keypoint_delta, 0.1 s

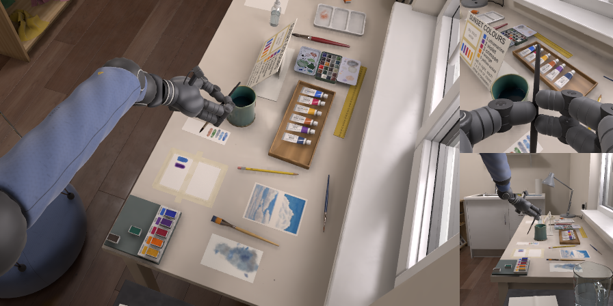R 23 897 701, 73 59 34, 42 0 -91, 0, tips 0 -12 158, 15 8 161, -15 9 161. Base. Camera 1823, 3 85 52, 100 -4 0

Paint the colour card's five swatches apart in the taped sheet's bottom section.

R524473532514481502513481501t500519481i500488493m500491498 B500500500
